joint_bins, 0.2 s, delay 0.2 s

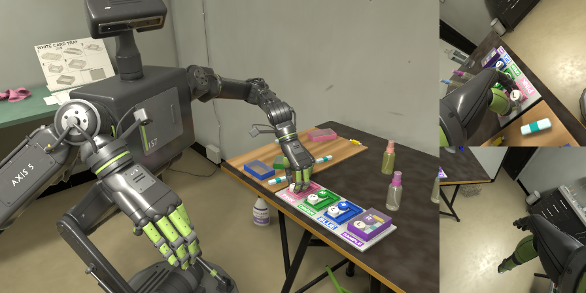R joints 47 75 -12 131 77 -98 42, 380 -328 249, 0 0 -100, 100 0 0, 96, tips 15 -12 123, 21 106 124, 4 106 125, -13 107 122, -28 104 102. L joints 30 68 -42 130 55 -60 22, 391 221 34, -1 1 -100, -84 54 1, 21, tips 15 -28 124, 24 -64 125, 6 -64 125, -9 -40 60, -21 -40 54. Torso joints 300. Base. Camera 709 -628 620, -51 74 -44, 84 53 -8

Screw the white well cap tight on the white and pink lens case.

128 128 128 128 128 128 128 255 128 128 128 128 128 128 128 128 128 128 128 128 128 128 128 140 117 126 104 176 105 42 16 128 128 128 128 128 128 128 128 128 128 127 127 128 127 127 128 128 128 128
